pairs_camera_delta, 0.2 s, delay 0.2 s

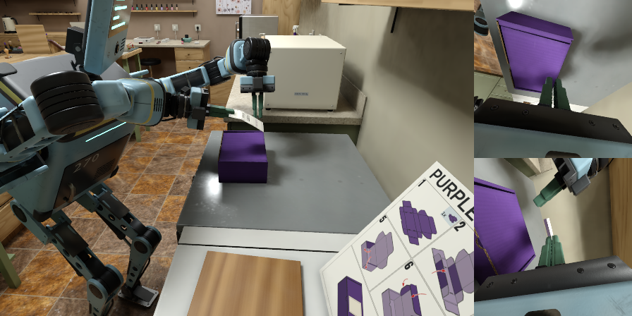R -21 -133 873, 97 10 24, 20 -86 -47, 0. L 69 -143 967, 3 99 11, 100 -2 -3, 5. Base. Camera 491, 0 -88 -48

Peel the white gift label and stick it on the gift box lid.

R: position x=+0 y=-1 z=+3 rotation rx=-0.1 ry=-0.6 rz=-0.4 grip=-1 | L: position x=+0 y=+0 z=+0 grip=+2 | base forward=+0 left=+0 turn_left=+0.0
